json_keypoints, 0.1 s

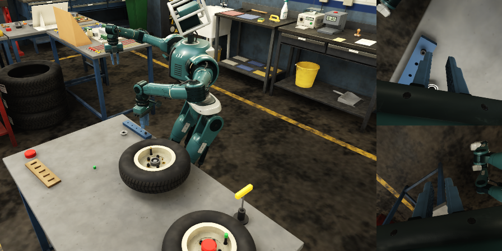R 419 -322 243, 0 1 -100, -100 3 0, 20. L 389 263 101, -1 1 -100, 76 65 0, 24. Base. Camera 680 1579 922, -32 -79 -53, -93 37 1
{"right": {"points": [418.8, -323.1, 363.1, 439.0, -322.6, 243.2, 399.5, -321.5, 243.0]}, "left": {"points": [390.1, 261.5, 221.1, 406.2, 277.3, 101.2, 372.6, 249.0, 101.0]}, "base": [0.0, 0.0, 0.000]}

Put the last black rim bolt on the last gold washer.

{"right": {"points": [418.5, -323.1, 363.1, 438.7, -322.6, 243.2, 399.2, -321.5, 243.1]}, "left": {"points": [382.8, 233.3, 191.9, 400.6, 245.7, 71.8, 364.2, 221.2, 71.9]}, "base": [0.1, 0.0, 0.000]}
